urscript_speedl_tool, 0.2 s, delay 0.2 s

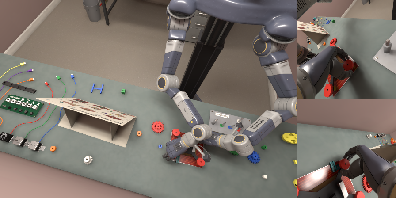R 156 874 135, 0 100 0, -90 0 -43, 38, tips 15 19 124, 24 72 125, 5 72 125, -10 43 56, -22 42 51. L 331 874 222, 0 100 0, 82 0 -57, 38, tips 15 -19 124, 24 -72 125, 6 -72 125, -10 -42 56, -22 -41 51. Base. Camera 921, 3 88 47, 100 -3 0

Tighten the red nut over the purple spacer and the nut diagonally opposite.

speedl(in_tool([-0.001, -0.002, -0.004, -0.02, 0.01, -1.72]), a=5) # right
rq_move(133) # right
set_thumb([0.000, -0.006, 0.000]) # right
set_index([0.000, 0.000, 0.000]) # right
set_middle([-0.001, 0.006, 0.000]) # right
set_ring([0.000, 0.000, 0.000]) # right
set_little([0.000, 0.000, 0.000]) # right
speedl(in_tool([0.000, 0.000, 0.000, -0.02, 0.00, -1.70]), a=5) # left
rq_move(133) # left
set_thumb([-0.002, 0.005, 0.000]) # left
set_index([0.001, -0.005, 0.000]) # left
set_middle([0.000, -0.006, 0.000]) # left
set_ring([0.000, 0.000, 0.000]) # left
set_little([0.000, 0.000, 0.000]) # left
set_base([0.000, 0.000, 0.00])
